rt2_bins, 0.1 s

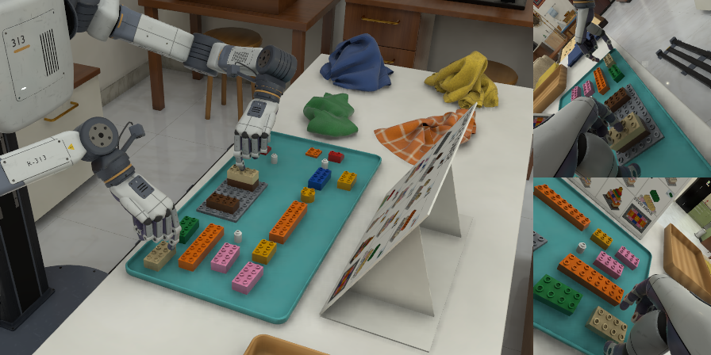R 518 -192 54, 0 0 -100, 100 -4 0, 30, tips 15 15 125, 15 78 126, 6 44 74, -10 40 66, -22 39 60. L 558 138 60, 3 -5 -100, 6 100 -5, 31, tips 15 -16 124, 15 -79 124, 7 -44 74, -10 -40 66, -22 -39 60. Camera 1073 -1005 800, -32 78 -53, 92 39 2

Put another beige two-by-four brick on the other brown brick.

0 128 128 128 128 128 128 173 128 128 128 128 128 128 128 128 128 128 128 128 128 128 128 128 128 128 128 128 128 175 128 128 128 128 128 129 128 128 128 128 128 128 128 128 128
